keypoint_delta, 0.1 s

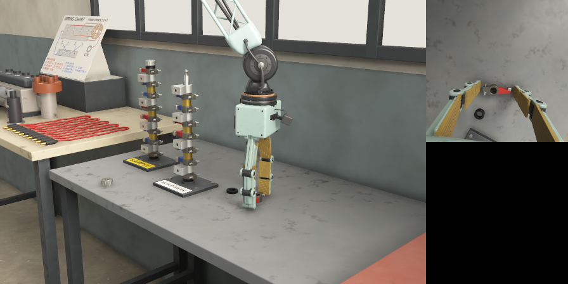R 113 481 1289, 0 100 0, -43 0 -90, 99. Camera 1227, 0 26 97, 100 1 0

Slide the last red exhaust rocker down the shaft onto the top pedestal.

R500500500489500477511500522
